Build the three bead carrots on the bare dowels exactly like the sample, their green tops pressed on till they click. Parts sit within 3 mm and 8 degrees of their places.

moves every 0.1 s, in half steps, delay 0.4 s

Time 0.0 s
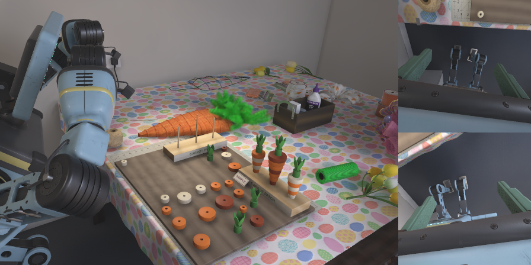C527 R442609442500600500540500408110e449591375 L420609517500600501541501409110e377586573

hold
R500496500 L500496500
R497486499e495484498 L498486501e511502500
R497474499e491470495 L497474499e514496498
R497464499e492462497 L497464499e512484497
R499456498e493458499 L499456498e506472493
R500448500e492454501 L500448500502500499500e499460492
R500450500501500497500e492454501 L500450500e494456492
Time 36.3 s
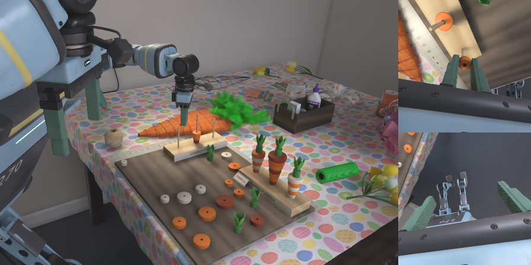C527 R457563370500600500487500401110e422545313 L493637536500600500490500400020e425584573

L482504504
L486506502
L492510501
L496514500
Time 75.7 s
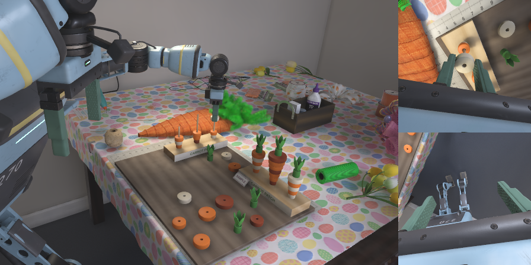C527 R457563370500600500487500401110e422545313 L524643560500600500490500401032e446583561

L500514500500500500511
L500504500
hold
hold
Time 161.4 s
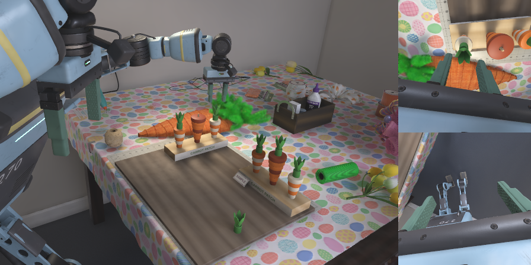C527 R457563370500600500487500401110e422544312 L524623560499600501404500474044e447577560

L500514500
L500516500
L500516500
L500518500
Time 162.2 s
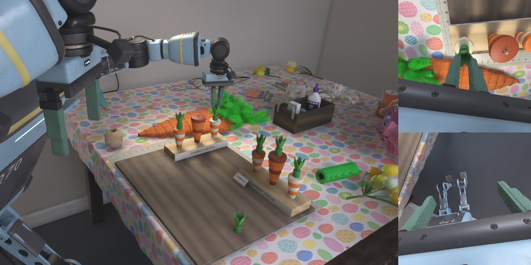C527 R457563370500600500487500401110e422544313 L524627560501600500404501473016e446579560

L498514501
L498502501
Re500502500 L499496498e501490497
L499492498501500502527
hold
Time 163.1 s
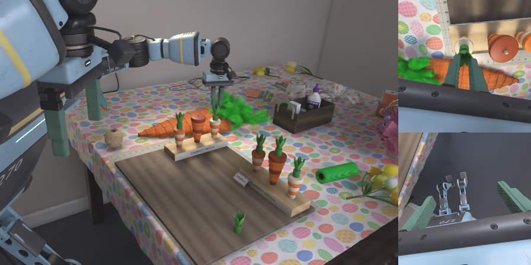C527 R457563370500600500487500401110e422544313 L524626560500600501404500473031e447577560

L500524500
L500524500
L500516500
L500508500
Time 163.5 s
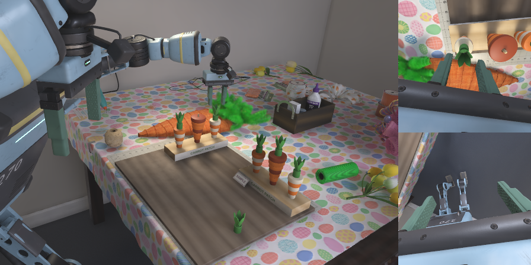C527 R457563370500600500487500401110e422544313 L524626560500600501404500473042e447578560

hold
hold
hold
L500500500500500500497
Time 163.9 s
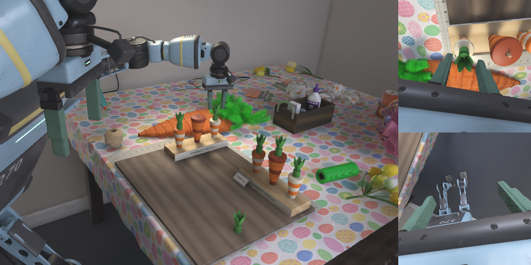C527 R457563370500600500487500401110e422544313 L524631560500600501404500473042e446579560

hold
hold
L500500500500500500497
hold
L500500500500500500497
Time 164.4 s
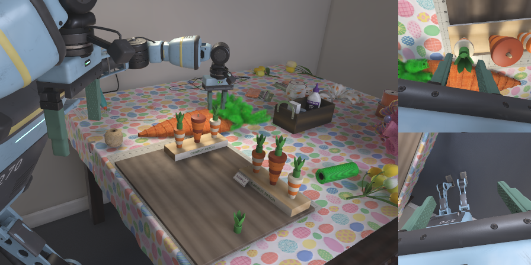C527 R457563370500600500487500401110e422544313 L524631560500600501404500473039e446579560

hold
L497500499498500501497
hold
L497500499500500500500
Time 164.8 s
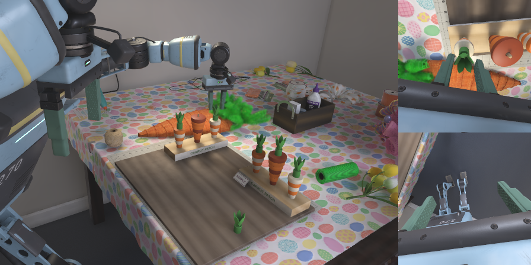C527 R457563370500600500487500401110e422544313 L524631560500600501404500473033e446579560

hold
L497500499
hold
hold
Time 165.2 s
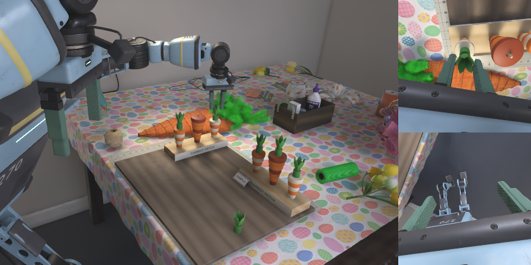C527 R457563370499600500487500401110e422544313 L524631560500600500404500473031e446579560

L497496499
L497494499
L497490499
L500490500
L500492500
L502494499
hold
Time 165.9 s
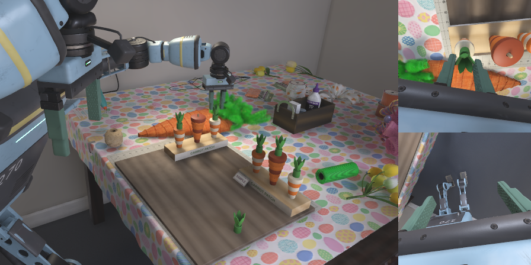C527 R457563370500600500487500401110e422544313 L524630560500600500404500473031e446579561

L500496500500500500496
L500496500500500500509
L500496500500500500513
hold
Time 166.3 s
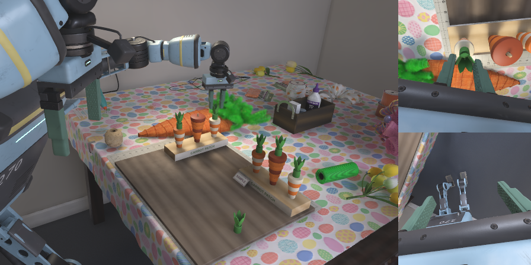C527 R457563370500600500487500401110e422544313 L524629560500600500404500473031e446579560

L500496496
L501498478502502499500
L501496453503506501500
L501502425507516501500
L502508403512528501500e519492485
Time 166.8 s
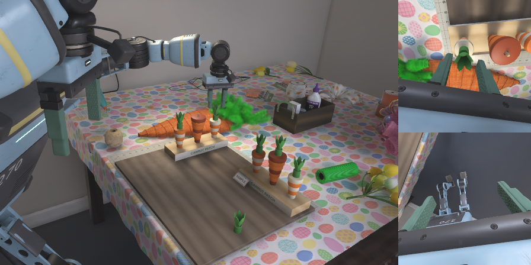C527 R457563370500600500487500401110e422544313 L524629560500600500404500473044e447579560

L503514395514534502500e527492477
L504516393516536502500e533494470
L502520394516534502500e536496464
L503516395515534500500e538496459
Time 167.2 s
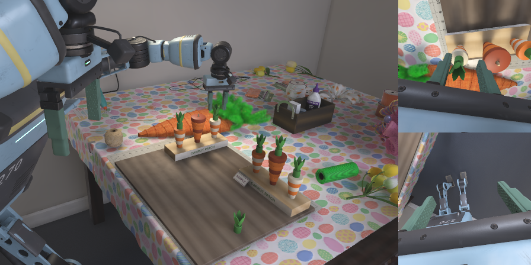C527 R457563370500600500487500401110e422544313 L524629548500600504402500482044e449578558

L503518395514536498500e539494456
L502522394514536498500
L502520394514534496500
L502522394513534494500
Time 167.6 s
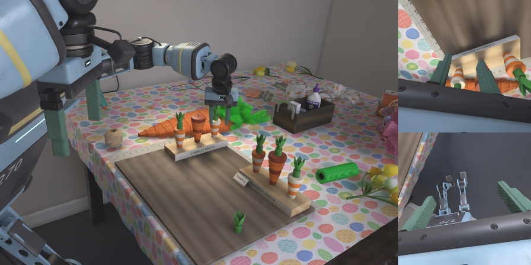C527 R457563370500600500487500401110e422544313 L525632524501599516400500508044e456577551

L505522395515536493500
L505524395515536493500e538500428
L502524394514536492500e534500425
L502524394513536490500e531502422
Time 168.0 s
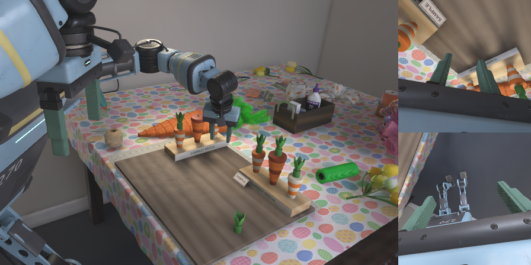C527 R457563370500600500487500401110e422544313 L526637501510596526406500535044e465577539

L502526394511534491500e527508420
L504526393511534491500e522508418
L504526393510536489500
L503528391509538487500
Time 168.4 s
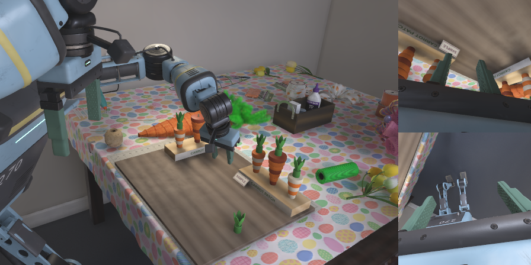C527 R457563370500600500487500401110e422544313 L526642477523592532419500559044e473577522

L502530394509536485500
L503530400507534486500
L503530420505526491500
L503524444504516494500e497510455
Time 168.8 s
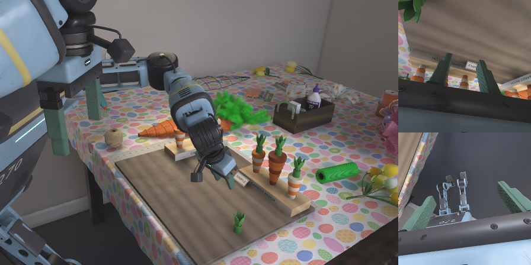C527 R457563370500600500487500401110e422544313 L527648454539587531438499579044e477580504

L501514473500508496500
hold
L500500500
hold
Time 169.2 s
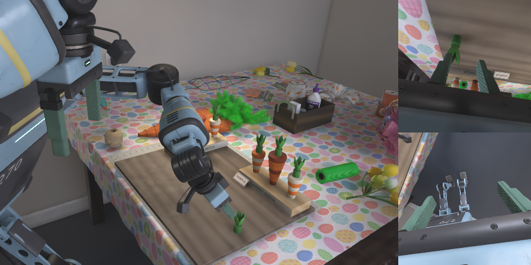C527 R457563370500600500487500401110e422544313 L528654434552582526457499590044e478585489

L502504499
L511518506
L522534510
L525540513
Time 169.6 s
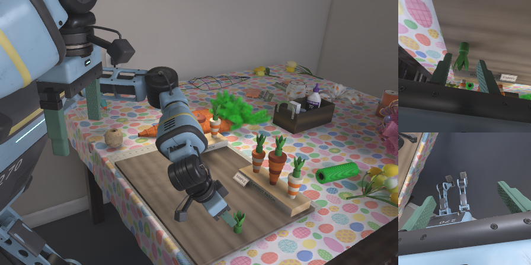C527 R457563371500600500487500401110e422544313 L528656432554581524459500591044e478585489

L524538509
L521532508
L516524506
L511516506
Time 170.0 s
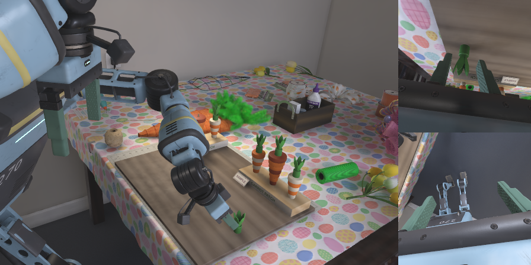C527 R457563370500600500487500401110e422544313 L531661433554581524459500591044e478589488

L506510504
hold
hold
L500500500500500500467
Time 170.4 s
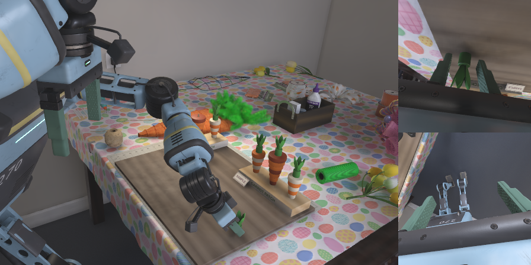C527 R457563370500600500487500401110e422544313 L535667434554581524459500591044e477593487

hold
hold
hold
L499496503
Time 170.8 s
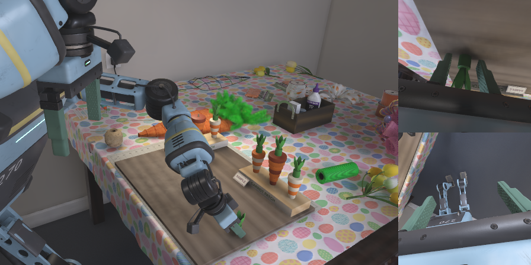C527 R457563370500600500487500401110e422544313 L535668435554581524459500591039e477593487

L497484512
L493468527500496500500
L484458553500484500500
L478454578500472500500e502462554
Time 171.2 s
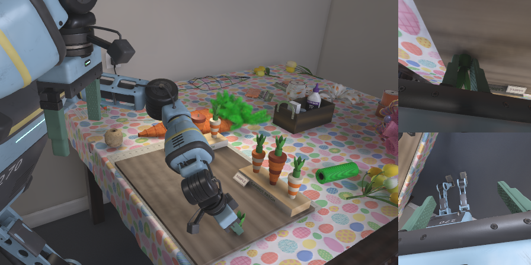C527 R457563370500600500487500401110e422544313 L535668435554581524459500591020e477593488

L477454589501466502500e499464560
L476456592501464502500e496468559
L474460593501462502500e492472561
L472462594501462502500e489474562
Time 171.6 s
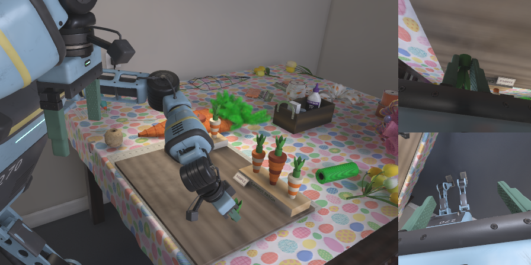C527 R457563370500600500487500401110e422544313 L532659446551581530449501586020e478587497

L473462596500462500500
L474464597500462500500
L473468596501464502500
L475466595503464501500
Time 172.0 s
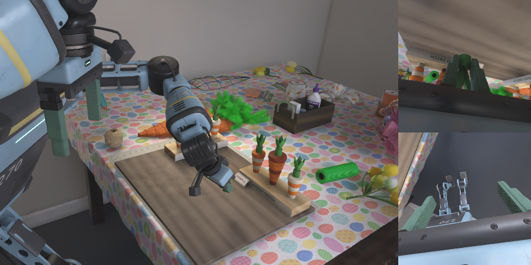C527 R457563370500600500487500401110e422544313 L527650466540581542428500569020e476580511

L475466595503464501500e474482560
L473468596500464500500e471482561
L474468597500464500500e467488559
L474468597501464502500e465488558
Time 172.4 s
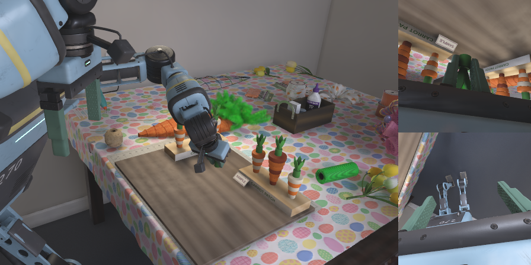C527 R457563370500600500487500401110e422544313 L521642488527581552411500546020e472577526

L476470597501464502500
L476472597500464500500
L475472595500464500500e461482546
L477476589500466500500e463478539
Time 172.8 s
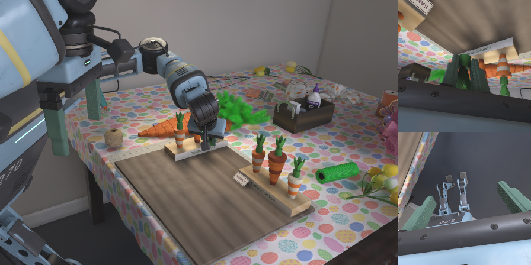C527 R457563370500600500487500401110e422544313 L515635509512581557402500521020e464573539

L483480574500476500500e470488531
L487488554501486502500
L493494529
L498500510502498499500
